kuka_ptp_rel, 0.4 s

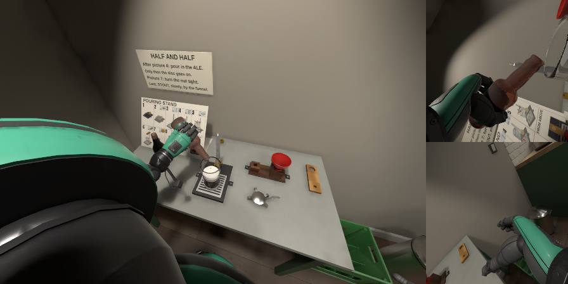R joints -36 40 8 110 41 3 75, 421 -333 127, 66 67 -33, 71 -71 -1, 96, tips 15 -11 124, 21 104 125, 4 104 126, -12 105 122, -28 103 103. L joints -50 33 24 127 63 20 -66, 389 421 241, 81 47 -34, -56 49 -67, 49, tips 16 -14 124, 21 -77 125, 4 -79 125, -12 -80 122, -27 -81 109. Torso joints 322. Base. Head 37 41. Camera 90 51 634, 57 46 -69, 61 -79 -3

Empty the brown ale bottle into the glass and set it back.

L: PTP_REL {A1 0.23, A2 -0.22, A3 -0.02, A4 0.17, A5 -0.09, A6 -0.27, A7 -0.47}
L: GRIP(33.8)
